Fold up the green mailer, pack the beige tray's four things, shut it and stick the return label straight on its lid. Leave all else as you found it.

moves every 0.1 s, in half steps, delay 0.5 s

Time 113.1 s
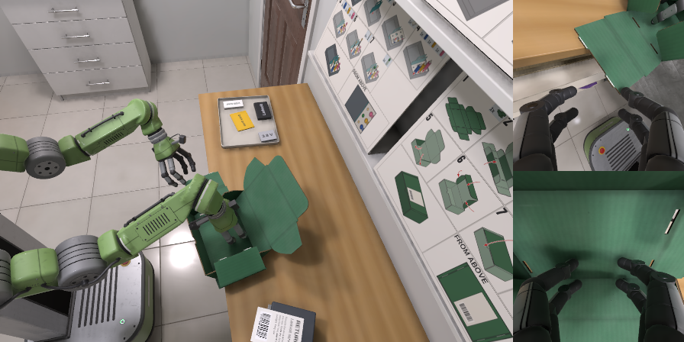C554 R492710350528595513459500591053t519466646i518534646m482533647r482467647e408671308 L446718401546578457474466410067t518542647i518459647m482459647r482541646e352677387

R477472481519560508500 L510452502506530493500t500508497m500489496
R476474479519560508500m500508503r500492503 L520458504506534491500t500506497i500494497
R474474476519560508500t500498501i500503501 L529466506506536491500
R473478474519560508500 L540480506506536491500
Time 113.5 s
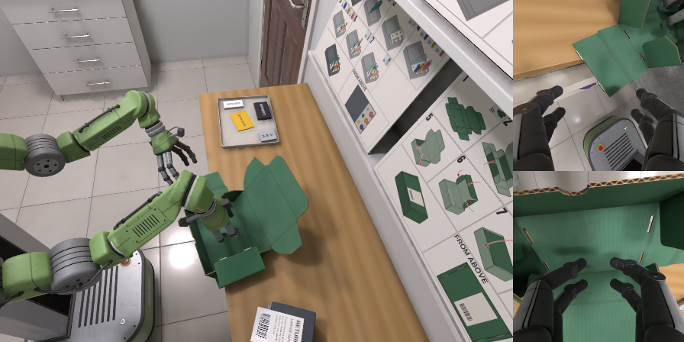C554 R487701346529595513466497594033t519476646i518525646m482526647r482475647e405670305 L446710401546578458474466409107t518563647i518440647m482439647r482561647e353674387

R473482472519560508500 L545496507506534491500
R471488470519560508500 L547506510504534489500
R471490470521558508500e473500482 L547508508502534488500
R471492470521558508500e473502482 L545510507503534486500
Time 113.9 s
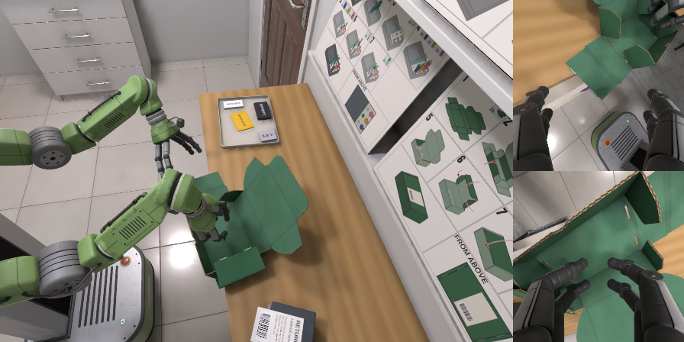C554 R481694342530594513516481597029t519477646i518522646m482522646r482478646e400669303 L448698402541577452456471415126t518579644i518420643m482420643r482580643e359670391

R470494465519556508500e469500481 L545510507503532486500
R464496458513544507500e464504478 L547510510503532486500e532490515
R462506456509530504500 L547510510503532484500
R478530467 L547510508501532486500
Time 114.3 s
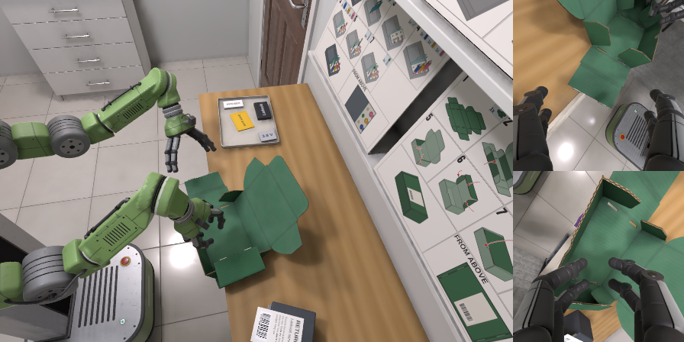C554 R476690336531594513557470576030t519477647i518523646m482523647r482477647e395668299 L457696403533577445433478429126t518581643i518419643m482419643r482580643e372666399

R497546485 L545508507499530485500
R509548498500500502500 L539510508501526486500
R512540502 L533510507500522488500
R510538502 L528506504500518490500
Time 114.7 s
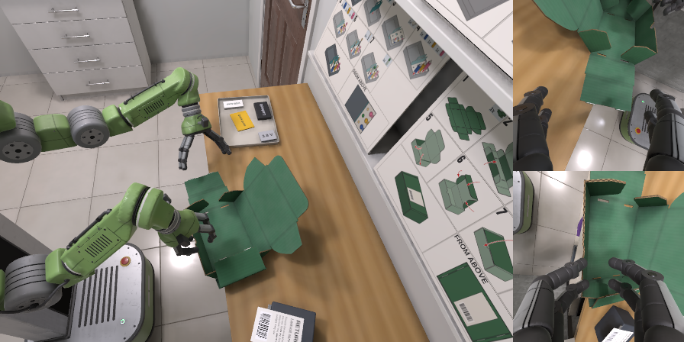C554 R470689330532594514582466547030t519477647i518523646m482523647r482477647e387668294 L466698405526575439417484446126t518581643i518419643m482419643r482580643e385662405

R508530502 L518502504500512492500
R504516501 L506500501501506494500
hold
hold
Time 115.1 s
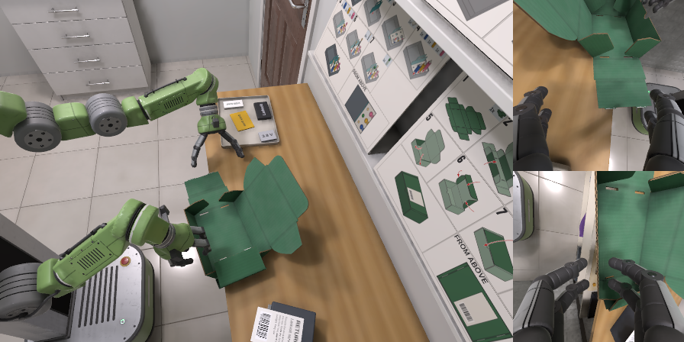C554 R467697325532594514586466537030t519477647i518523646m482523647r482477647e383672292 L477701407517572433405495471126t518581643i518419643m482419643r482581643e399656412

Rt500502500i500499500m500498500r500502500
Rt500505500i500495500m500494500r500506500
Rt500505500
Rt500505500i500495500m500494500r500506500
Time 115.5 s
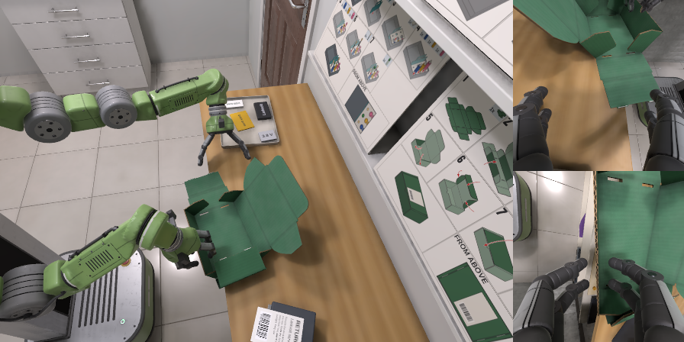C554 R470703326531594514586466538030t519477647i518523646m482523647r482477647e383675292 L481702408514571430402500481126t518581643i518419643m482419643r482581643e405652414

Rt500505500i500495500m500494500r500506500
Rt500505500i500495500m500494500r500506500
Rt500505500i500495500m500494500r500506500
Rt500505500i500495500m500494500r500506500
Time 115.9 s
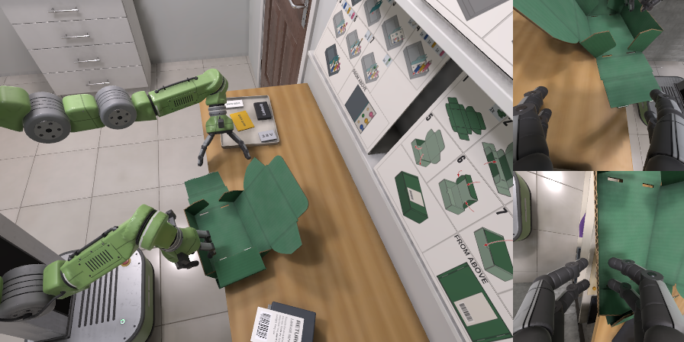C554 R469703326531594514586466538027t519479647i518521646m482521647r482479647e383675292 L481702408514571431402501481126t518581643i518419643m482419643r482581643e405652414

Rt500505500i500495500m500494500r500506500
Rt500505500i500495500m500494500r500506500
Rt500505500i500495500r500505499
Rt500505500i500495500m500499499r500501499
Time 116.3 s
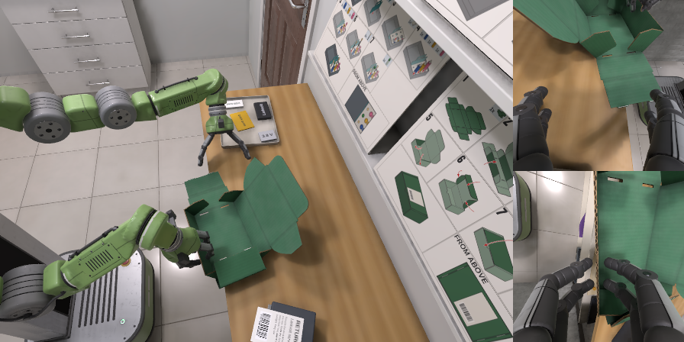C554 R469703326531594514586466538015t519485647i518515646m482514647r482486647e383675292 L481702408514571431402500481126t518581643i518419643m482419643r482581643e405652414

Rt500503499i500497499m500494498r500506498
Rt500510494i500485492m500481490r500518491
R498500500t500518489i500474484m500470483r500529483
R499498506497502504500t500522487i500469480m500466478r500533479
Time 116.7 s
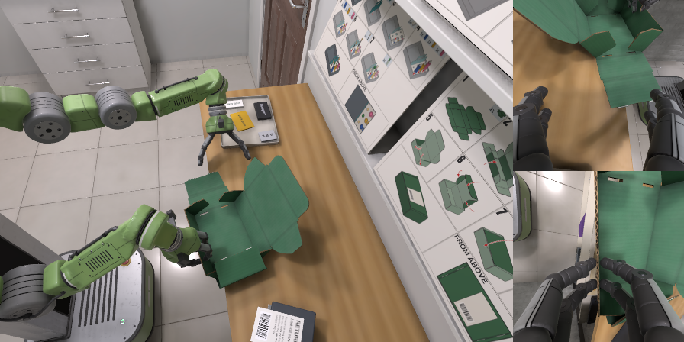C554 R469703326531594514586466538004t519491647i518511647m482508647r482491647e383675292 L481702408514571431402500481126t518581643i518419643m482419643r482581643e405652414

R501496515496506511500 L498498498
R503496525495510515500i500471482
R505496536494512517500m500468479
R503496544496514511500
R503496547497514505500
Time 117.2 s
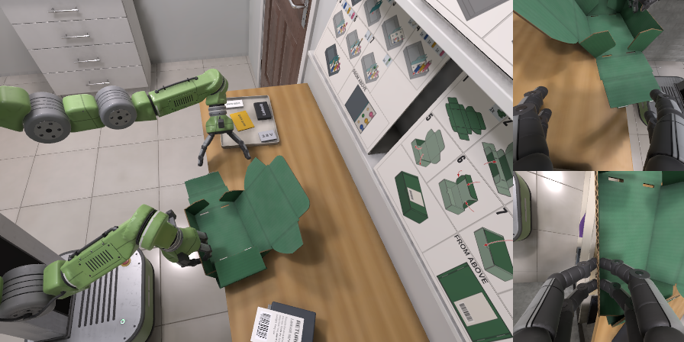C554 R469703326531594514586466538000t519494646i518507646m482507647r482493647e383675292 L481702408514571431402500481126t518581643i518419643m482419643r482581643e405652414

R501498545500514502500
R502498541502514500500
R503498533502512500500
R503498523500508500500
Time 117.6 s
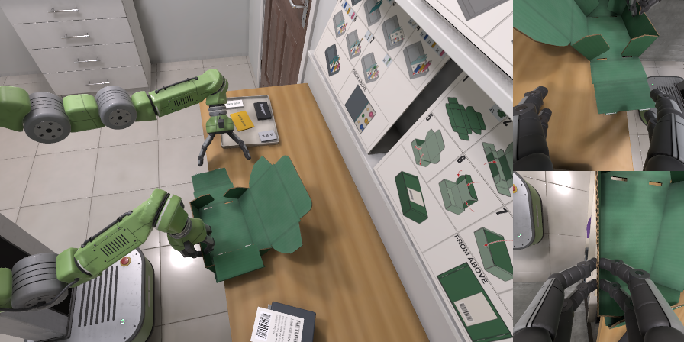C554 R470703331522597508591476533000t519494646i518507646m482506647r482494647e390670296 L482702408514571431402500481126t518581643i518419643m482419643r482581643e405652414

R504496511
hold
R498498500
hold
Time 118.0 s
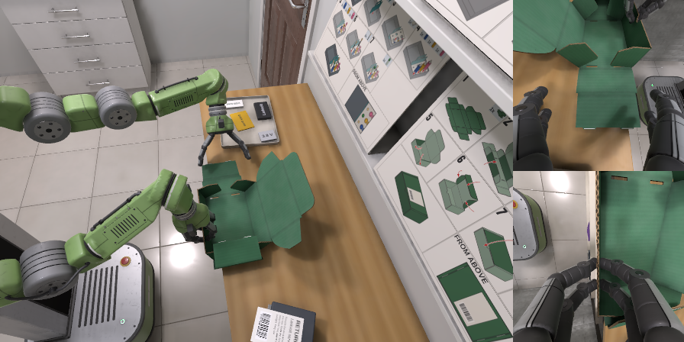C554 R471703341520598504595479523000t519494646i518507646m482506647r482494647e394666302 L481702408514571431402501481126t518581643i518419643m482419643r482581643e405652414

Lt500499500m500501500
R497500495500494500500 L495508485494500499500t500504496i500495496m500495496r500505496
R494500491500488500500 L491522464488500498500t500510492i500489492m500489492r500511492
R493500486500484500500 L489530455484500497500t500516488i500483489m500483489r500517489
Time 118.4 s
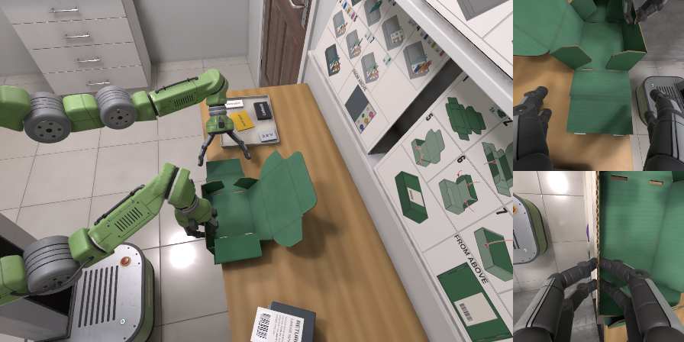C554 R472702344520598503596479519000t519494646i518507646m482506647r482494647e396665304 L482702408514571431402500481126t518581643i518419643m482419643r482581643e405652414

R495498487500484500500 L490526459484500497500t500516488i500482489m500482489r500518489
R496498491500490500500 L491516472490500498500m500487492r500513492
R497498495
R498498498500498500500
L498498500i500500499
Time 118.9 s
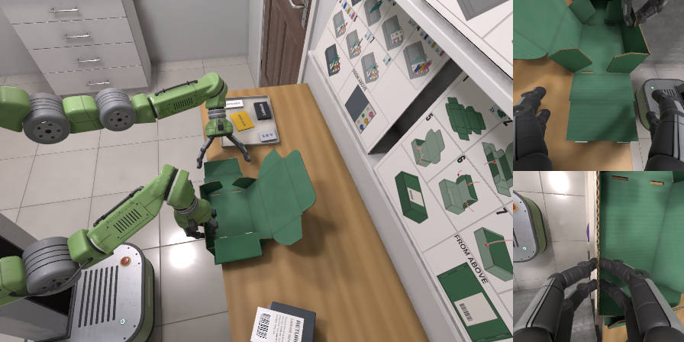C554 R471702344520598504595479524000t519494646i518507646m482506647r482494647e395666303 L481705404514568428402500481126t518585639i518416640m482416640r482584640e404654413

hold
Rt500519489i500473484m500471482r500530482
Rt500509496i500487494m500486494r500514494
Rt500499500i500500501m500500501r500500501
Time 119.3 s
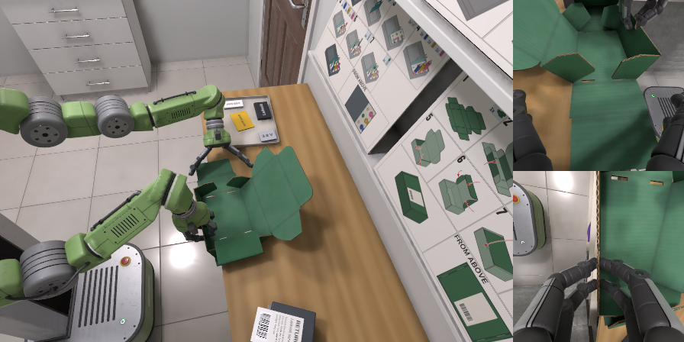C554 R471702342520598506593479531000t519494646i518507646m482506647r482494647e394666302 L480709398515562423402500481126t518601627i518398629m482398629r482602629e402658411

Rt500499500i500501500m500501500r500499500
Rt500499499i500501499m500501499r500499499
Rt500499499i500502499m500502499r500499499
Rt500497499i500504499m500503499r500497499
Rt500490500i500511500m500511499r500489499
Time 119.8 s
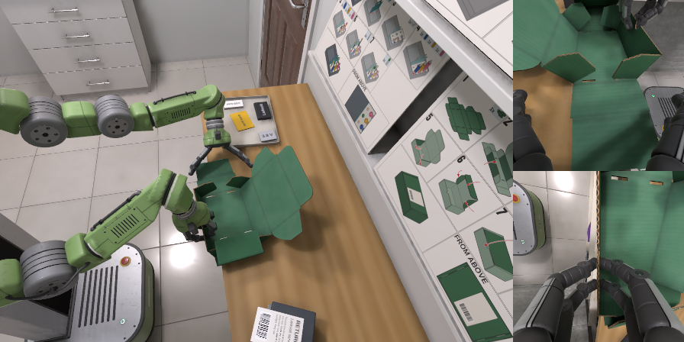C554 R471702342520598506593479531000t519494646i518507646m482506647r482493647e395666302 L480709398515562423402500481126t518601627i518400630m482397629r482603629e402658411

Rt500485501i500515501m500515500r500485500
Rt500487501m500514500r500487500
hold
hold
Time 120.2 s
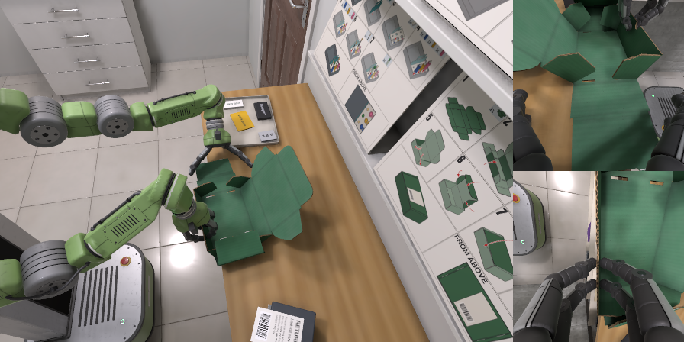C554 R471702342520598506593479531003t519491646i518510646m482509647r482491647e395666302 L480709398515562423402500481126t518601627i518400630m482397629r482603629e402658411

hold
R495488497502502498500
R491474496503502496500
R489464496501502496500
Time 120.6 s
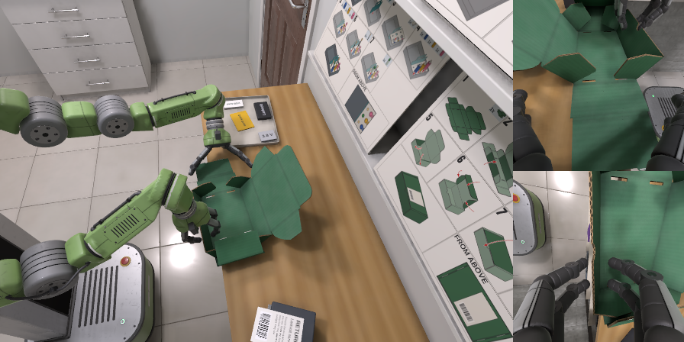C554 R471702342520598506593479531031t519477647i518523647m482523646r482477647e395666302 L480709398515562423402500481126t518601627i518400630m482397629r482603629e402658411

R490462498501502496500
R510464512500502500500e525482517 Le502496500
R537468528498502508500e556464534
R556476538496500511500e575452544
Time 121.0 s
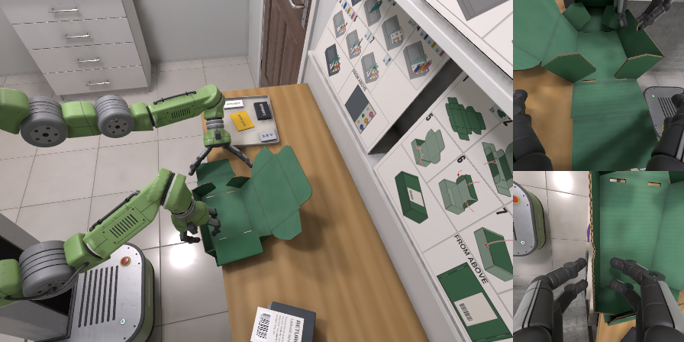C554 R470701342521598507593478530034t519475647i518525647m482525646r482475647e394666302 L480709398515562423402500481126t518601627i518400630m482397629r482603629e402658411

R558490536496500511500
R555504532498500512500
R550516526498500510500
R537540520498500510500
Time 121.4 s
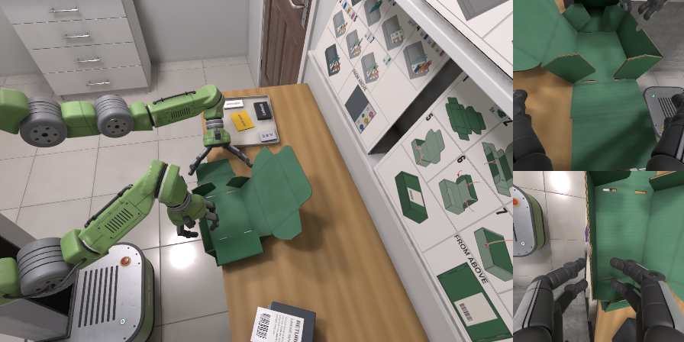C554 R471693344522597506593477529034t519475647i518525647m482525646r482475647e395664303 L479708398516562423402500481126t518601627i518400630m482397629r482603629e402658411

R522564511498500512500
R509570504498500510500
R502560500498500508500
R498546498e508504502 Le502508500
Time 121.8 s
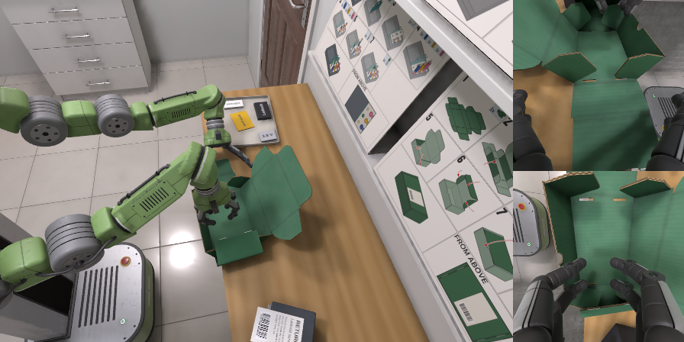C554 R482692351513599503595487529034t519475647i518525647m482525646r482475647e410654311 L480709398515562423402500480126t518601627i518400630m482397629r482603629e402658411

R496532497
R496526497
R498524498
R498518498
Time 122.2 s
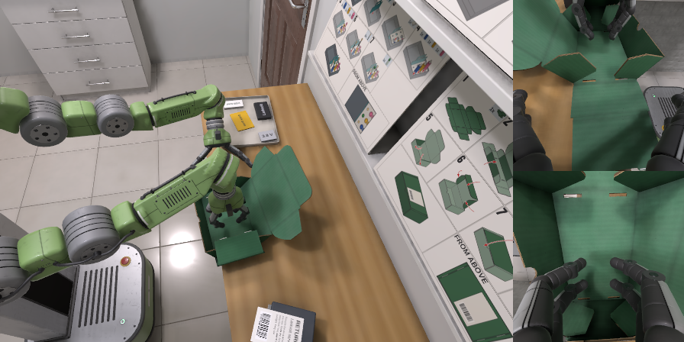C554 R488705354503600501596497529034t519475647i518525647m482525646r482475647e418651316 L480709398515562423402500480126t518601627i518400630m482397629r482603629e402658411

hold
hold
hold
R496518497r500500501 L510506480494500499500
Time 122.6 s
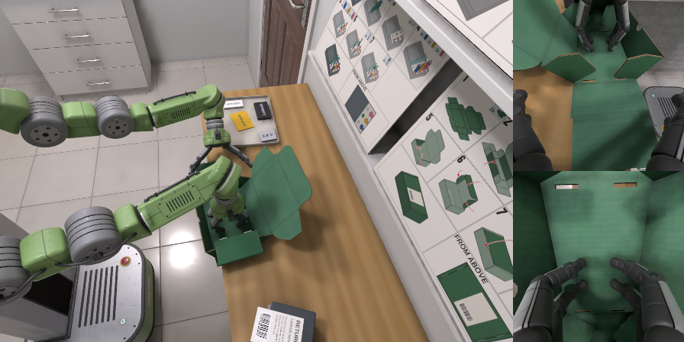C554 R488711354502600500596498530035t519475647i518525647m482525646r482475646e419653316 L479709398515562423402500481126t518601627i518400630m482397629r482603629e402659411

Rt499500500 L518512461488500498500
L519512455488500498500
Rt499500501 L517508458490500498500
L511506464
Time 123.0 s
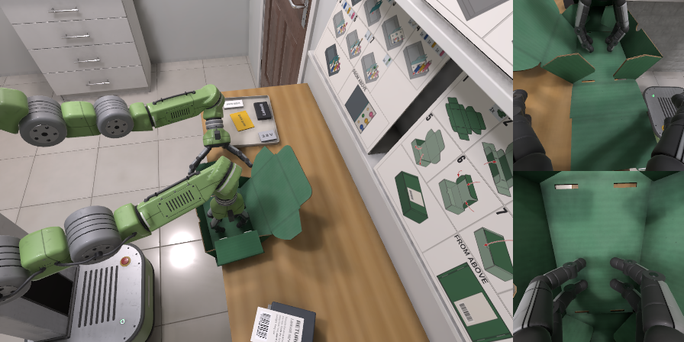C554 R488712354502600501595498530034t519475646i518525647m482525646r482475646e420652316 L479708398515562423402500481126t518601627i518400630m482397629r482603629e402659411

Rt500502500i500496499m500496499r500503500e498522500 L504502470e502502492
Rt500506499i500491498m500491498r500508499e496520499 L492502478e487516485
Rt500507498i500488497m500488497r500511498 L483500482
Ri500493498m500493498r500509498 L479500483498498500500
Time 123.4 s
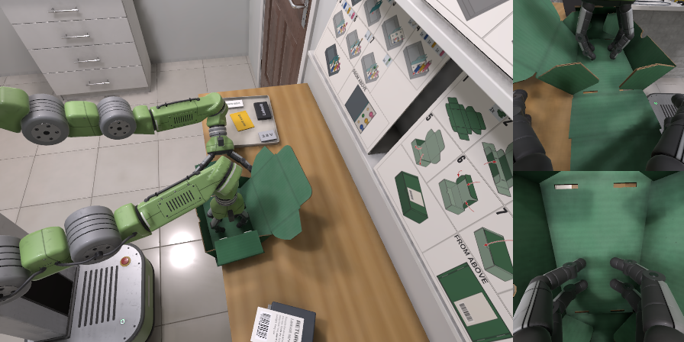C554 R488712354502600501596498530034t518475646i518525647m482525646r482475646e420652316 L483711391516556419402500481126t518601627i518400630m482397629r482603629e404659410

Rt500504500i500499500m500499500r500505500 L481498484494496499500
Rt500498501i500510502m500510502r500492502 L487498481488490498500i500498498
R500516498498500498500t500498502m500510503 L496496481487486495500i500497498
Rt500498502 L499498485490492498500
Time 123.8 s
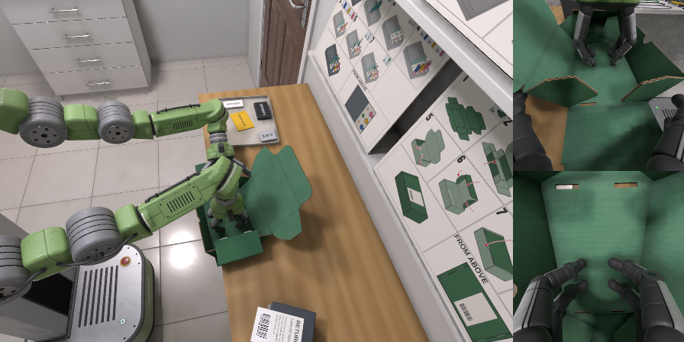C554 R488712354501600501595499530028t518476646i518520645m482520645r482476646e420653316 L482711385516555418402500481126t518601627i518400630m482397629r482603629e404660407

Rr500493502 L499498494496498499500
Rr500494502
Rm500502500r500494501
Rt501500501m500502500 Li500501501
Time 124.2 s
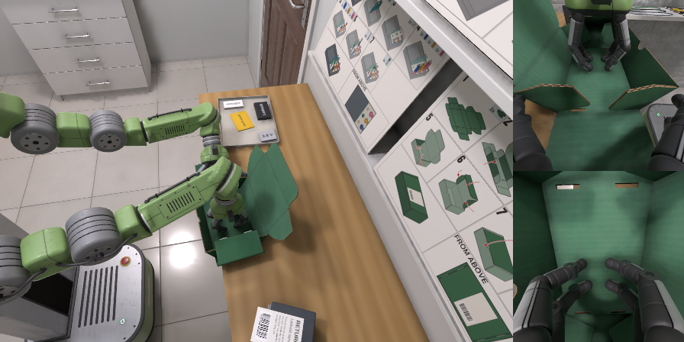C554 R488712354501600501595499530025t518476645i518517645m482517645r482483645e420653316 L479711382520551417403500476126t518601627i518399630m482397629r482603629e397666404

R495518495r500493501
L500500498i500502501
Rt500500501m500499500r500495502 L502502498
Rm500499500 Li500502501
hold
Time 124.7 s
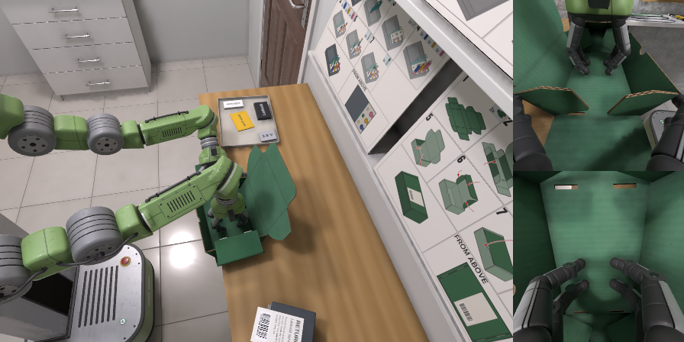C554 R488712354502600501595498530035t518474646i518525646m482525647r482477646e420653316 L479710380524547415404500472126t518601627i518396627m482397629r482603629e394669403

Rt500501501
hold
L499498494496500499500t500494505i500501500m500507504r500493504
L500498490490496498500t500489509i500500501m500513508r500487508
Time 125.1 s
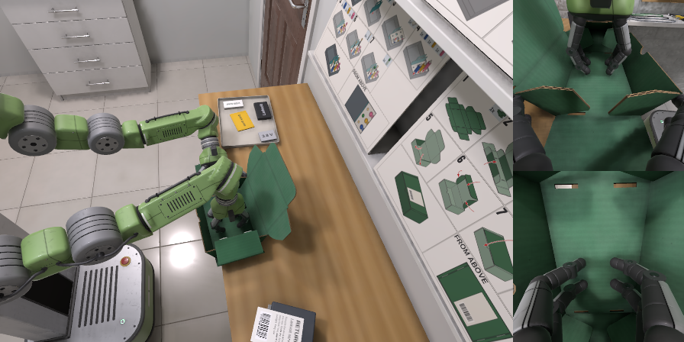C554 R488712354502600501595498530035t519475647i518525646m482525647r482475646e420653316 L480710381524547415404500472126t518601627i518399629m482397629r482603629e395668403

L500496492491496496500t500489509i500500499m500512507r500488507
L499494496495498497500t500499501m500511507r500489507
L500490500496500499500i500500499m500510507r500490507
L497490504i500497498m500513508r500487508
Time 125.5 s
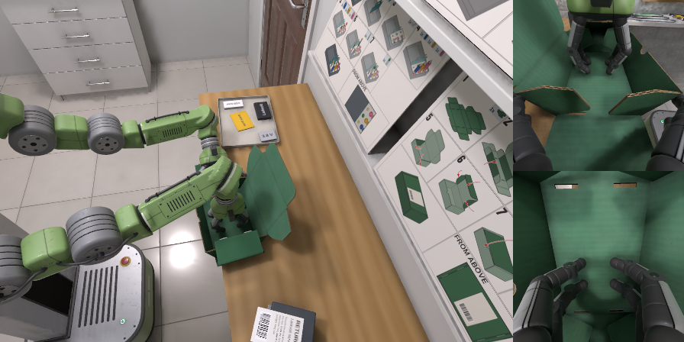C554 R488711354502600501595498530034t519475647i518525646m482525647r482475646e420653316 L480710381525547415404500472126t518601627i518400630m482397629r482603629e395668403

L497492505506502501500m500513508r500487508
L497494505519500506500t500493505i500509506m500507503r500493503
L497496504529500508500t500483509i500525514m500522506r500479505
Rt499501500 L497494505533500509500t500473512i500540518m500540507r500461506
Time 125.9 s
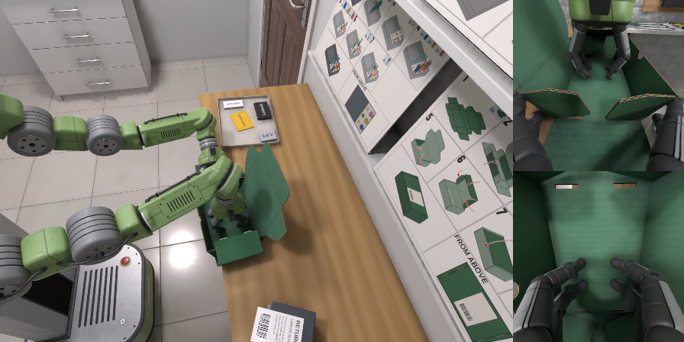C554 R488711354502600501595498530034t519475647i518525646m482525647r482475646e420653316 L480709380528541413405500470126t518593634i518402631m482412638r482588638e393670403

L497494505533500511500t500476509i500536514m500544506r500457505
L499496504531500510500t500474509i500537509m500542505r500458505
L499498504525502509500t500475507i500538506m500542502r500459502
Lt500471508i500542506m500537499r500464499
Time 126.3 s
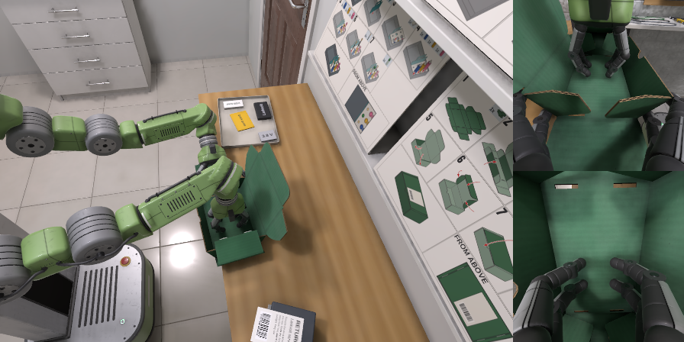C554 R488711354501600501595498530034t519475647i518525646m482525647r482475647e420653316 L479708381526549417405500470126t518592635i518403632m482421644r482577644e393669403

Lt500475507i500534507m500503499r500490497
Lt499484505i500522507m500488500r500513500
Rt500501500r500495502 Lt499489504i500515506m500477501r500525501
Lt500501501i500498500m500494498r500507498
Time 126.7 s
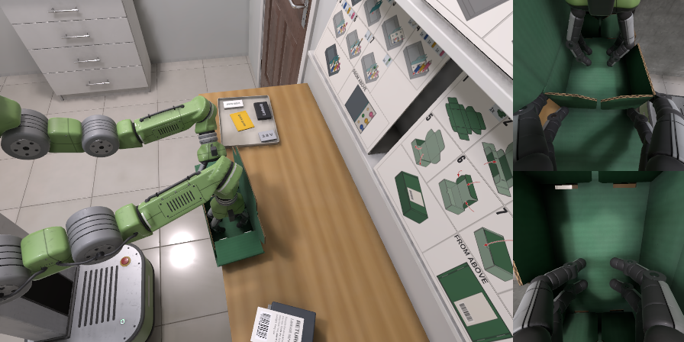C554 R488711354502600500595498530034t518475647i518525646m482525647r482475646e420653316 L479708383523567429405501470126t519572644i518428645m482444650r482555650e392667400

Lt500497502i500498499m500490498r500510498
Lt501495503m500491498r500510498
L501502494502498498500t501497502i500501499m500487498r500514499
Lt501497502i500504501m500488498r500513498
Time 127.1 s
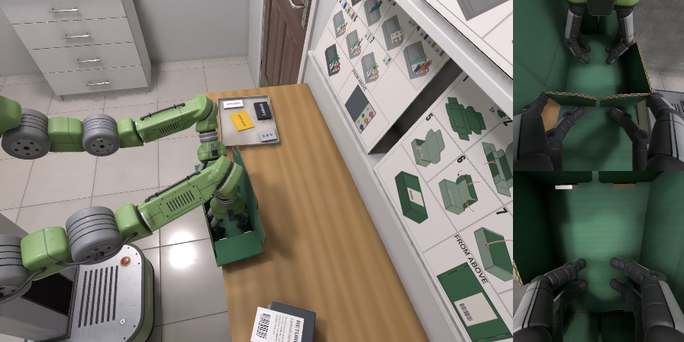C554 R488711354502600500595498530034t518475647i518525646m482525647r482475646e420653316 L478707384520570431404499471126t519574646i518427646m482467650r482530650e394666400

Lt501500500i500506502m500491498r500509498
Lt501501500i500508504
hold
Lt499497500i500501501
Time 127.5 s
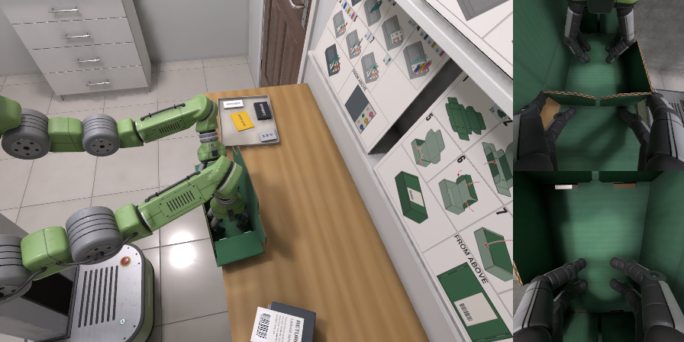C554 R488711354502600500595498530034t518475647i518525646m482525647r482475646e420653316 L478708384520570432404500471126t519576647i518423644m482455649r482544648e394666400

Lt498498499i500501501
Lt498503496i500502501
Lt499501497i500504501
Lt500497499i500506501
